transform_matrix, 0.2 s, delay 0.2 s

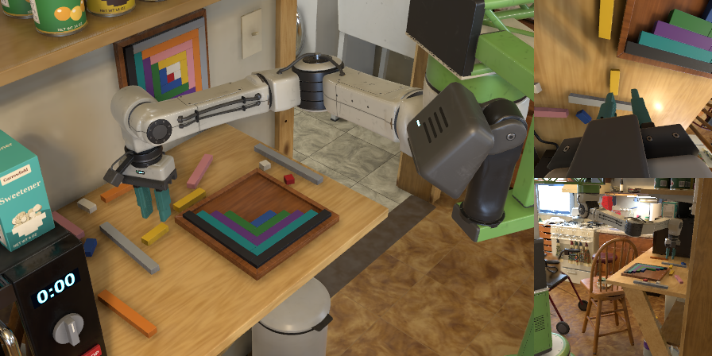R 739 -364 1071, -4 8 -100, -76 64 9, 30. Base. Camera 878 679 1921, -27 -75 -60, -94 34 0
matrix: -0.646 -0.762 -0.044 0.739 -0.763 0.642 0.080 -0.364 -0.033 0.085 -0.996 1.071; gripper: 0.030
base: 0.000 0.000 0.000

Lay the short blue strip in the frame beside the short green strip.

matrix: -0.474 -0.881 -0.010 0.847 -0.881 0.474 0.017 -0.378 -0.010 0.017 -1.000 1.062
